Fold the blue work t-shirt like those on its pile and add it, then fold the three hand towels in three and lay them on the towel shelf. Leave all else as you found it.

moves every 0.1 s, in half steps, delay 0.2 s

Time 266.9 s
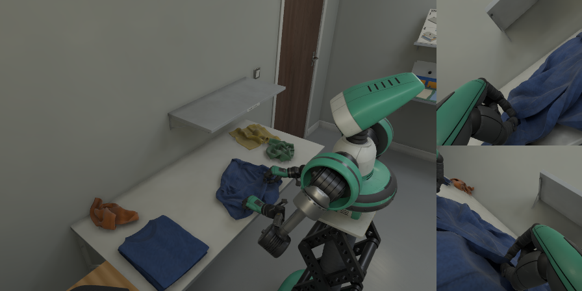C533 R562782598437577512424436514000t516539622i517554623m506543569r490540561l479540555e685726574 L530786551451577541559564451000t516461622i517447623m506456569r490460561l479460555e547730444

Rt500500501i500501501m500501498r500501499l500501499 Lt500502501i499498501m500499499
Rm500501500r499502500 Lm500500501r499499501l500500501
Rm500500502r500501502l500500502 Lt500502501i499498501m500500503r499500502l500500502
Rt499500500m500499503r500500503 Lm500500503r500500503l500500503
Rm500499503l500499503 Lm500500503r500500503l500501503
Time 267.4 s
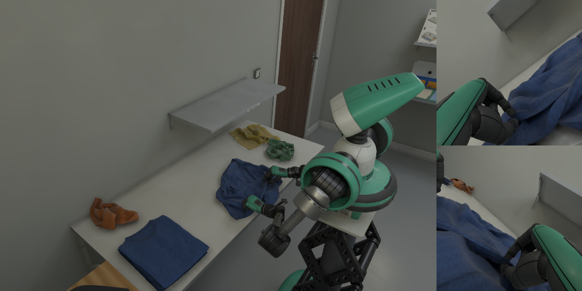C533 R562782598437577512424436514000t516538624i517555625m507544566r490541558l479541553e685726574 L530786551451577541559564451000t515463623i516445624m507456566r490459558l479460553e547729444

Rt500499500i500501500m500500503r500500502 Lt499504501i499495501m500500506r500501505l500501504
Rt500499500r500500502l501500502 Lr500501505l500501504
Rm500500502r500500502 Lt500504500m500501503r500501503
Rm500500502 Li500498500m500500501r500500501
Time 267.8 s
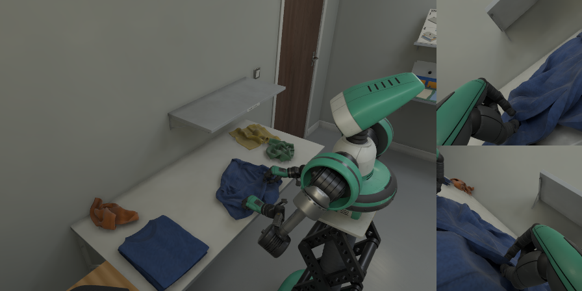C533 R562782598437577512424436514000t515537624i517555625m507543569r490541561l478540556e685726574 L530786551451577541559564451001t515465624i516442625m507456570r490459563l478461557e547729444

Rr500500501l500500501
hold
Rt500499500
Rt500501500i500499500r500500501 Lt500498500i500503500
Rt501506498i501493498 Lt500495500i500506500
Rt501513496i502487496m500500497r500500498l500500498
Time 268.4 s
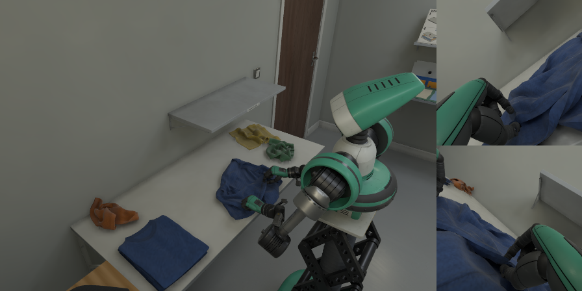C533 R562782598437577512424436514000t515536624i517556625m507544572r490541564l479540558e685726574 L530786551451577541559564451006t515469624i516438626m507456574r490460566l478461560e547729444

Rt502517493i503484493 Lt500496500i501506500
Rm500500497r500500497l501500498 Lt500496500i501506500
Rt501517494i501485493m500500497r500500497l501501498 Lt500496500i501506499
Rm500500497l501501498 Lt500496500i501507498
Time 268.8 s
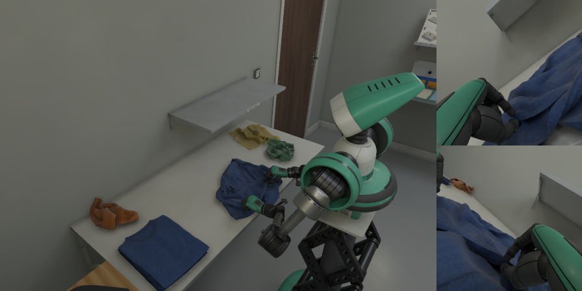C533 R562782598437577512424436514000t516539623i519553624m507544569r490541562l478540556e685726574 L530786551451577541559564451000t515464624i516445626m507456574r490460566l478461560e547729444

Rm500500497r500500497l500500498 Lt500495500i501506498
Rt503516494i503484493m500500497l500500498 Lt500494500i501505499
Rm500500497r499501497l500500498 Lt500493500
Rm500501498l500501498 Lt500494498i500504499
